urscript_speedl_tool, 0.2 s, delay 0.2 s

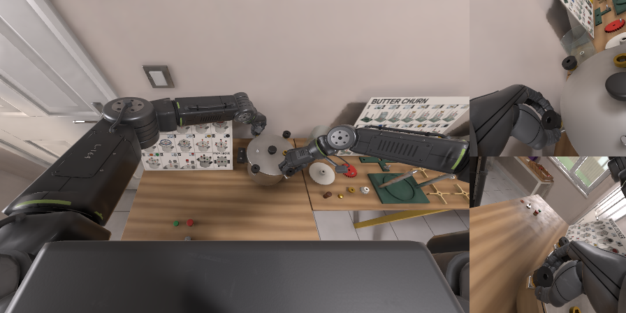R 203 515 257, 2 100 0, -100 2 -3, 25, tips 12 22 104, 20 60 105, 5 58 104, -8 33 53, -18 33 47. L 94 514 446, -2 100 -1, -72 -2 -69, 26, tips 13 -23 104, 19 -61 105, 5 -61 105, -8 -34 53, -17 -33 48. Base. Head 0 58. Camera 678, 0 85 53, 100 0 0

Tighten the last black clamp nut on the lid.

speedl(in_tool([-0.001, 0.000, -0.005, 0.00, 0.02, 0.98]), a=5) # right
rq_move(223) # right
set_thumb([0.000, 0.000, 0.000]) # right
set_index([0.000, 0.000, 0.000]) # right
set_middle([0.000, 0.000, 0.000]) # right
set_ring([0.000, 0.000, -0.005]) # right
set_little([-0.002, 0.000, -0.007]) # right
speedl(in_tool([0.002, -0.004, -0.001, 0.04, 0.00, 1.02]), a=5) # left
rq_move(222) # left
set_thumb([-0.002, 0.005, 0.001]) # left
set_index([0.000, 0.000, 0.000]) # left
set_middle([0.000, 0.000, 0.000]) # left
set_ring([0.000, 0.000, -0.006]) # left
set_little([-0.001, 0.000, -0.006]) # left
set_base([0.000, 0.000, 0.00])
set_head([0.00, 0.00])
